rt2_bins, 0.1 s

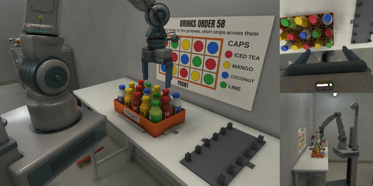R 336 -233 216, 0 0 -100, -33 -94 0, 110. Base. Camera -226 -519 434, 77 50 -39, 53 -85 -2

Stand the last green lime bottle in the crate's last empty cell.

0 138 132 137 128 128 128 1 128 128 128
